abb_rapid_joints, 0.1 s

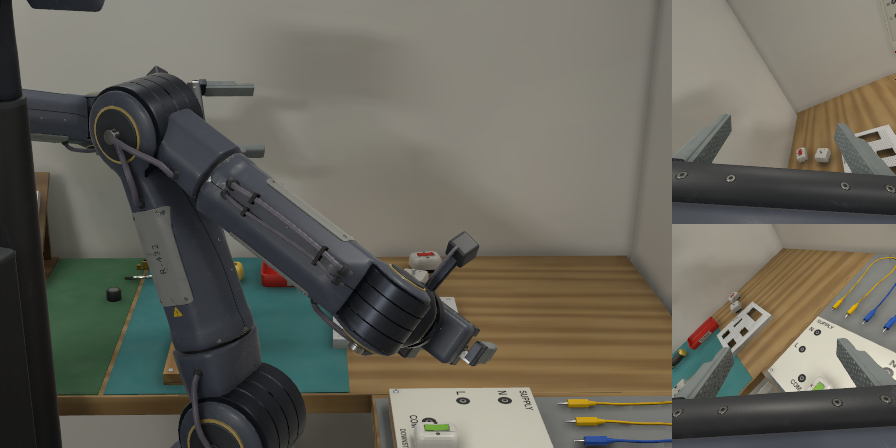R joints 96 -39 -7 136 63 84 89, 223 -384 204, 89 -8 -45, -27 -88 -39, 110. L joints 10 22 29 95 80 31 29, 573 3 318, 55 -83 -5, -69 -42 -58, 110. Torso joints 394. Base. Camera -839 -609 726, 89 30 -35, 32 -95 0
T_ROB_R: MoveAbsJ [95.6,-38.7,-7.1,135.6,62.9,84.0,88.6], vmax, fine, tool0;
T_ROB_R: g_MoveTo 110.0;
T_ROB_L: MoveAbsJ [10.0,21.8,28.5,94.8,80.4,30.9,28.7], vmax, fine, tool0;
T_ROB_L: g_MoveTo 110.0;
Set_torso [393.7];
Set_base [0.0,0.0,0.0];

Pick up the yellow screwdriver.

T_ROB_L: MoveAbsJ [13.4,21.4,36.7,96.0,89.6,15.0,26.7], vmax, fine, tool0;
